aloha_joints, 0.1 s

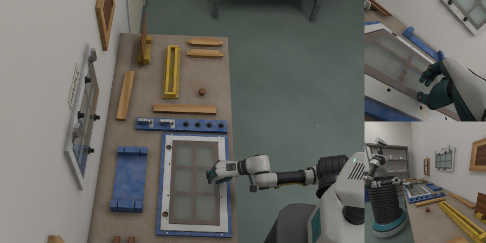R joints -25 28 125 7 -37 20, 394 -299 37, 38 2 -93, 92 6 38, 19, tips 15 30 124, 24 64 125, 7 64 125, -10 40 66, -21 39 59. Torso joints 328. Base. Camera 467 537 1657, 5 -57 -82, -99 -13 3
[-0.429, 0.483, 2.188, 0.122, -0.652, 0.352, 0.19, 0.015, 0.030, 0.124, 0.024, 0.064, 0.125, 0.007, 0.064, 0.125, -0.010, 0.040, 0.066, -0.021, 0.039, 0.059, 0.328, 0.000, 0.000, 0.000]

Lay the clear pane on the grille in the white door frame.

[-0.426, 0.504, 2.198, 0.140, -0.672, 0.353, 0.29, 0.014, 0.024, 0.125, 0.024, 0.067, 0.125, 0.007, 0.067, 0.125, -0.010, 0.040, 0.066, -0.021, 0.039, 0.059, 0.328, 0.000, 0.000, 0.000]
